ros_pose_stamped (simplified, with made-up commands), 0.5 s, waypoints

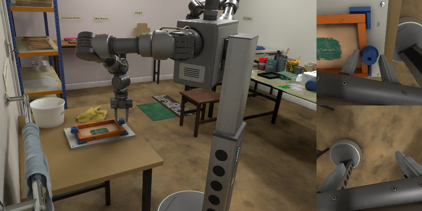R 326 -479 342, 0 0 -100, 0 -100 0, 110. L 409 193 59, -3 3 -100, -74 -67 0, 44. Base. Camera -336 1177 643, 44 -82 -37, -87 -49 4
right_pose: {position: {x: 0.3263, y: -0.4792, z: 0.3424}, orientation: {x: 1.000, y: 0.000, z: 0.000, w: 0.000}}
right_gripper: {position: 0.1100}
left_pose: {position: {x: 0.4088, y: 0.1926, z: 0.0589}, orientation: {x: -0.915, y: 0.403, z: 0.019, w: 0.010}}
left_gripper: {position: 0.0437}
base: {forward: 0.0000, left: 0.0000, turn_left: 0.000}

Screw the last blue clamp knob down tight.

right_pose: {position: {x: 0.3263, y: -0.4810, z: 0.3415}, orientation: {x: 1.000, y: 0.000, z: 0.000, w: 0.000}}
left_pose: {position: {x: 0.4096, y: 0.1920, z: 0.0596}, orientation: {x: -0.965, y: 0.263, z: 0.001, w: -0.001}}
